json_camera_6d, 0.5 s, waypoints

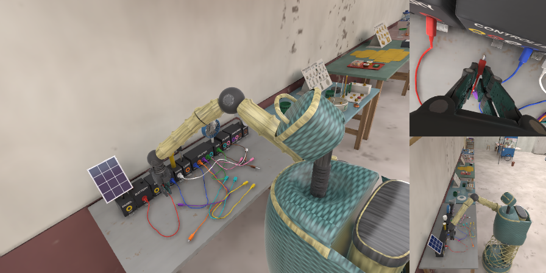R -214 303 1301, 15 84 52, 75 -44 49, 12. Base. Camera 976, -14 -84 -52
{"arm": {"position": [-0.214, 0.303, 1.301], "rotation": [-0.642, -0.321, 0.696, 0.752, -0.439, 0.492], "gripper": 0.012}, "base": [0.000, 0.000, 0.000]}

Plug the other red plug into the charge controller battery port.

{"arm": {"position": [-0.215, 0.305, 1.332], "rotation": [-0.654, -0.318, 0.686, 0.743, -0.443, 0.503], "gripper": 0.000}, "base": [0.000, 0.000, 0.000]}
